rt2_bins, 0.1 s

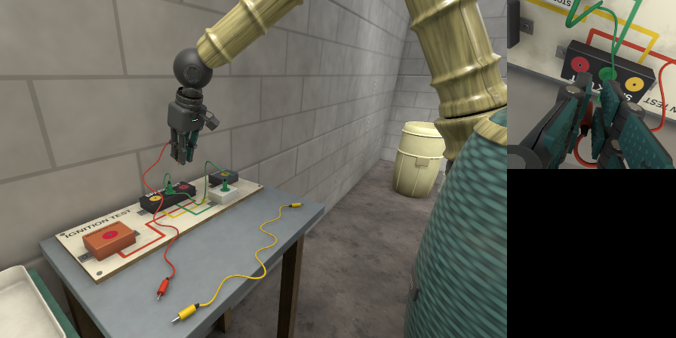R 770 -121 1005, 32 -10 -94, 18 98 -4, 12. Camera 316 399 1221, 39 -85 -36, -91 -42 2

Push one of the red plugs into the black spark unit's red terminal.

0 130 123 121 129 126 129 255
